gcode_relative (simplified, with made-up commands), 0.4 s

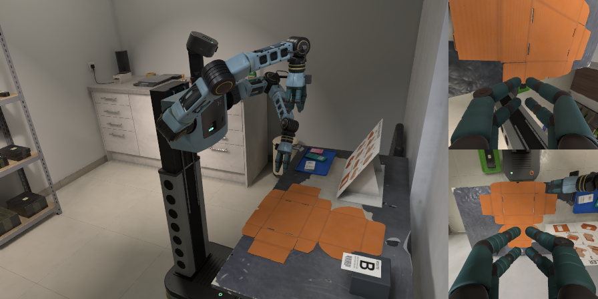R 473 18 482, 0 0 -100, 0 100 0, 6, tips 19 -11 131, 19 11 131, -19 11 131, -19 -11 131. L 360 177 112, 1 -55 -84, 9 -83 55, 5, tips 19 11 131, 19 -11 131, -19 -11 131, -19 11 131. Base. Camera 829 -1134 856, -47 78 -41, 87 48 -7

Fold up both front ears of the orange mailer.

T1 G91 G1 X0.0 Y0.0 Z0.0 A0.0 B0.0 C0.0 S6.3
T2 G91 G1 X-0.6 Y3.2 Z-2.3 A0.7 B-0.9 C-1.6 S5.2
